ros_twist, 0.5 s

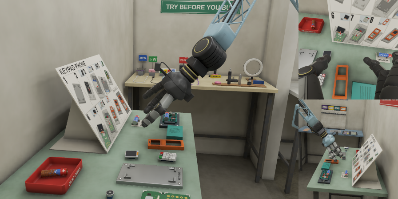R 650 -227 106, 66 -17 -74, -25 -97 0, 100, tips 0 -65 176, 30 123 157, 0 58 178, -30 123 157. Camera 834 568 387, -22 -94 -27, -97 22 2

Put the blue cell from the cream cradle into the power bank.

twist: {linear: {x: -0.055, y: -0.253, z: -0.018}, angular: {x: -0.01, y: 0.00, z: -0.14}}
gripper: {position: 0.096}
thumb: {thumb_x: 0.000, thumb_y: 0.005, thumb_z: 0.000}
index: {index_x: 0.000, index_y: 0.002, index_z: 0.001}
middle: {middle_x: 0.000, middle_y: -0.001, middle_z: 0.000}
ring: {ring_x: 0.000, ring_y: 0.002, ring_z: 0.001}
